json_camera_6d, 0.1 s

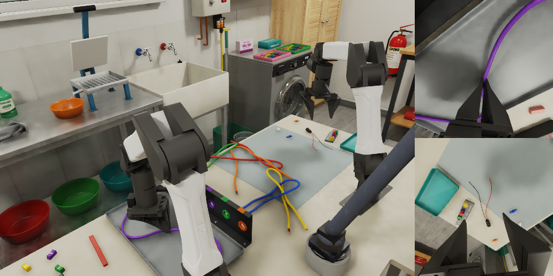R 444 -84 1165, 3 87 50, -99 8 -9, 75. L -109 250 828, 7 91 40, -4 41 -91, 6. Camera 1532, -5 -87 -49
{"right": {"position": [0.444, -0.084, 1.165], "rotation": [0.118, 0.494, -0.862, -0.993, 0.084, -0.087], "gripper": 0.075}, "left": {"position": [-0.109, 0.250, 0.828], "rotation": [0.997, -0.046, -0.062, -0.038, 0.406, -0.913], "gripper": 0.006}}

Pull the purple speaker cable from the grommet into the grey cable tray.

{"right": {"position": [0.444, -0.084, 1.165], "rotation": [0.117, 0.493, -0.862, -0.993, 0.084, -0.087], "gripper": 0.075}, "left": {"position": [-0.109, 0.250, 0.828], "rotation": [0.997, -0.046, -0.062, -0.038, 0.405, -0.913], "gripper": 0.000}}
